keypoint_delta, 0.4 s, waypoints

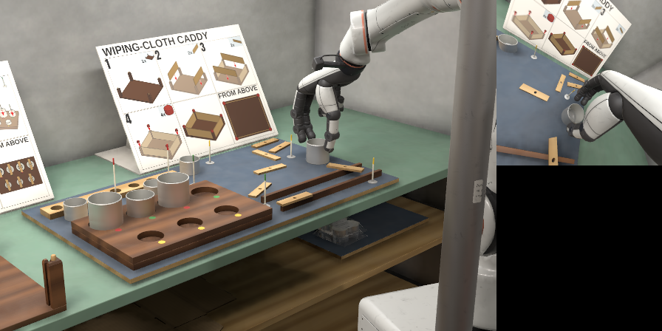R 151 547 1699, 0 100 0, -52 0 85, 62, tips 22 25 177, 34 108 178, 9 108 178, -14 57 94, -31 55 84. Base. Camera 1413, 0 34 94, 100 1 0

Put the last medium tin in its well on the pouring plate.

R500512499494499512508499490t500507500i499492500m500492500r500500499l501501500 B500500500
